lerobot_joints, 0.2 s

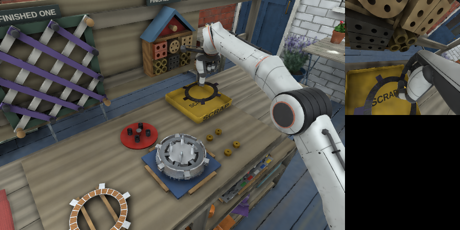R joints 19 52 38 -35 69 9, 841 -295 95, -3 2 -100, 74 -67 -4, 16, tips 24 40 156, 25 89 156, 9 64 89, -14 61 80, -31 59 73. Torso joints 403. Base. Camera 238 390 614, 59 -51 -63, -63 -77 3
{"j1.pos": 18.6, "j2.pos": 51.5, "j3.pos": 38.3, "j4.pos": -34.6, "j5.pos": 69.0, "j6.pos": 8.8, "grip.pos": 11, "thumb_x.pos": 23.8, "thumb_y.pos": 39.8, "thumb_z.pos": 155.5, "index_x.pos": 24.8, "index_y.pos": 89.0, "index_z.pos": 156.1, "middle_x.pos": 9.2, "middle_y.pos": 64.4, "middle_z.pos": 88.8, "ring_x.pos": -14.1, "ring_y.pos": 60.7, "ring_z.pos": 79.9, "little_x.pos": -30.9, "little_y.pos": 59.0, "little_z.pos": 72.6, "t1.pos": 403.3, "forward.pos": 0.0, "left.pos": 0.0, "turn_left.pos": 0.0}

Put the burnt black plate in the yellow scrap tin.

{"j1.pos": 18.8, "j2.pos": 52.0, "j3.pos": 39.1, "j4.pos": -34.1, "j5.pos": 66.9, "j6.pos": 10.1, "grip.pos": 0, "thumb_x.pos": 25.8, "thumb_y.pos": 53.8, "thumb_z.pos": 148.6, "index_x.pos": 26.2, "index_y.pos": 79.7, "index_z.pos": 152.7, "middle_x.pos": 9.2, "middle_y.pos": 63.8, "middle_z.pos": 89.4, "ring_x.pos": -14.5, "ring_y.pos": 60.7, "ring_z.pos": 79.8, "little_x.pos": -30.3, "little_y.pos": 58.9, "little_z.pos": 72.6, "t1.pos": 403.4, "forward.pos": 0.1, "left.pos": 0.1, "turn_left.pos": 0.0}
